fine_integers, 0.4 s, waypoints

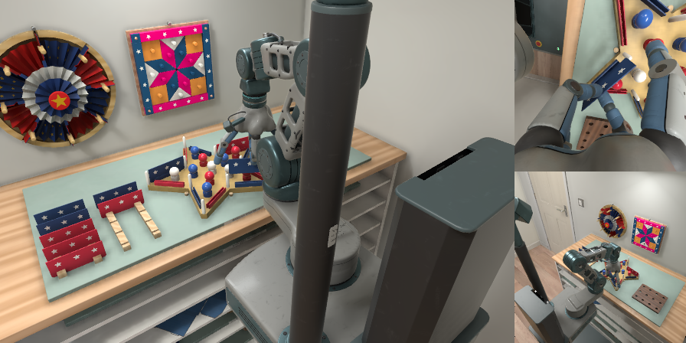R 391 -60 125, 4 0 -100, 87 -50 3, 0, tips 0 -8 156, 98 0 155, 0 6 157, -99 0 155. Base. Camera -294 425 630, 68 -49 -55, -59 -81 -1
39085,-6003,12488,27054,15613,538,0,0,-785,15592,9753,0,15550,0,617,15683,-9856,0,15532,0,0,0

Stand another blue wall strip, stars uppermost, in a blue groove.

39441,-6171,11384,27043,15456,479,0,0,1342,14106,9715,0,15567,0,-2672,12970,-9744,0,15558,-3,0,-5
